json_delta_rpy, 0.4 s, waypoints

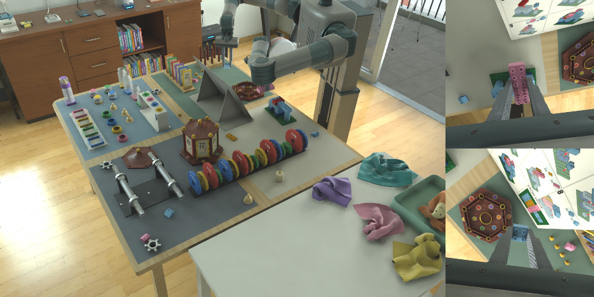R 460 -323 972, -1 1 -100, 89 -46 -1, 31. L 342 -12 976, -18 -3 -98, 18 -98 0, 31. Base. Camera 1082 1630 2024, -22 -74 -64, -96 29 0

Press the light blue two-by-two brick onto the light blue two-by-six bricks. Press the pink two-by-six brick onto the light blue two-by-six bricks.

{"right": {"position": {"x": -5.3, "y": 0.9, "z": 3.0}, "rotation": {"roll": -0.1, "pitch": -0.4, "yaw": 0.0}, "grip": 0.00}, "left": {"position": {"x": -5.4, "y": 0.9, "z": 1.5}, "rotation": {"roll": -0.1, "pitch": -0.6, "yaw": -0.1}, "grip": 0.00}, "base": {"forward": -86.0, "left": 14.6, "turn_left": -0.1}}
